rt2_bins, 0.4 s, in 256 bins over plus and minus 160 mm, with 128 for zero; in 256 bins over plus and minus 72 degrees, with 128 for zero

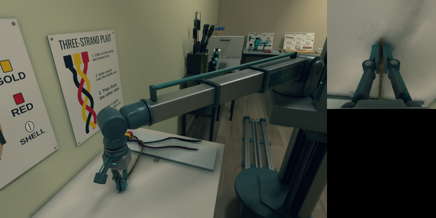R 607 711 797, 0 0 -100, 98 18 0, 5. Base. Camera 314 1060 1271, 34 -83 -43, -93 -37 -2

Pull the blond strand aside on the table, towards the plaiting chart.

0 128 128 128 128 128 127 207 128 128 128
